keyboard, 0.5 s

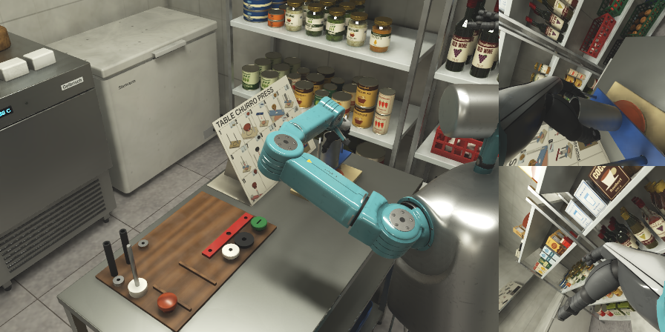R 651 444 1319, -81 -3 58, 58 2 81, 96, tips 15 -12 123, 21 106 124, 4 106 125. L 264 820 1248, -19 95 26, -67 7 -74, 67, tips 15 -5 124, 24 -87 125, 6 -87 126. Base. Camera 991, 0 59 81, 100 0 0

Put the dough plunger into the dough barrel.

L> r30 z2 thumb 0 -2 0 index 0 3 0 middle 0 3 0
